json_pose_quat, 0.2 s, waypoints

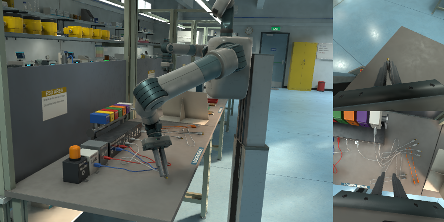R 333 -496 1148, 0 0 -100, -29 -96 0, 27. L 350 296 863, -26 51 -82, 89 46 1, 13. Base. Camera 392 1532 1405, -3 -98 -21, -100 3 4
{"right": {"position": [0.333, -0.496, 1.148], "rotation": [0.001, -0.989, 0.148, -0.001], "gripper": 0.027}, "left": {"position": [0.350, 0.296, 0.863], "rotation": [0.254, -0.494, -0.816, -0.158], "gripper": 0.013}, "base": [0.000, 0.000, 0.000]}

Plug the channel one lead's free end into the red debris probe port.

{"right": {"position": [0.332, -0.496, 1.148]}, "left": {"position": [0.352, 0.292, 0.887], "rotation": [0.258, -0.493, -0.816, -0.158], "gripper": 0.000}}
